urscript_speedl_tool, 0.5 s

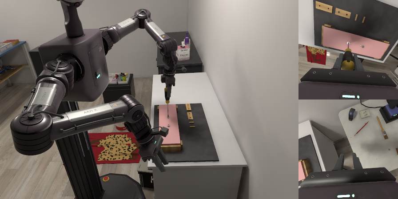R 8 640 609, 43 89 -15, -33 0 -94, 26. L 65 638 1165, -8 100 -1, 13 0 -99, 31. Base. Camera 863, -4 50 87, 100 7 0

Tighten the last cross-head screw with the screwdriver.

speedl(in_tool([0.000, 0.001, 0.000, 0.00, 0.00, 0.00]), a=5) # right
rq_move(194) # right
speedl(in_tool([-0.001, 0.006, 0.004, 0.10, -0.01, 1.04]), a=5) # left
rq_move(254) # left
set_base([0.000, 0.000, 0.000])
